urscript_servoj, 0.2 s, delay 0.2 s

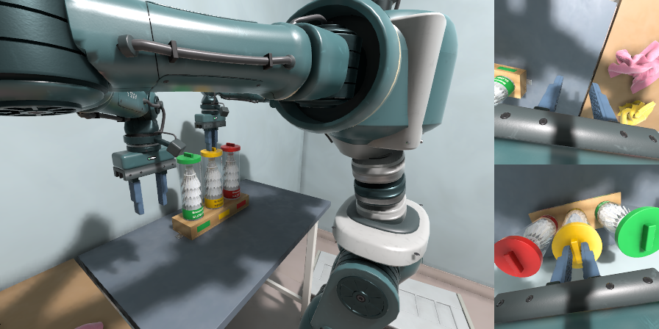R joints 84 7 -81 69 -99 95 -120, 521 9 286, 1 1 -100, -3 100 1, 16. L joints 92 78 -102 121 -96 81 -136, 362 343 239, 0 1 -100, -2 100 1, 44. Torso joints 482. Base. Camera -77 565 461, 59 -76 -29, -79 -61 0
servoj([1.4649, 0.1192, -1.4139, 1.2087, -1.7264, 1.6523, -2.0972]) # right
rq_move(218) # right
servoj([1.6028, 1.3694, -1.7819, 2.1177, -1.6716, 1.4196, -2.3663]) # left
rq_move(154) # left
set_torso([0.482])
set_base([0.000, 0.000, 0.0000])

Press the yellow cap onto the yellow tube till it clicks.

servoj([1.4498, 0.1182, -1.4236, 1.2029, -1.7358, 1.6357, -2.1016]) # right
servoj([1.6023, 1.3668, -1.7821, 2.1139, -1.6707, 1.4194, -2.3674]) # left
